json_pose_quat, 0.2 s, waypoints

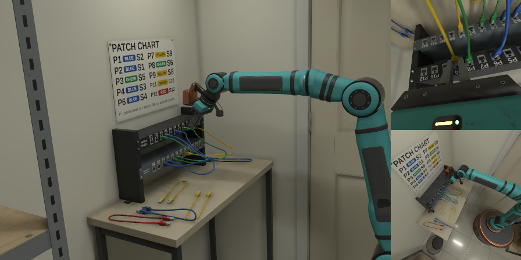R 860 74 232, 59 8 -81, -10 99 3, 13. Camera -175 1374 599, 60 -76 -23, -79 -61 -6
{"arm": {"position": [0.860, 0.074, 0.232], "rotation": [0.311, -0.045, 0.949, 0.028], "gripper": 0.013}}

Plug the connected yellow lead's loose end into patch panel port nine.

{"arm": {"position": [0.865, 0.075, 0.232], "rotation": [0.313, -0.045, 0.948, 0.028], "gripper": 0.000}}
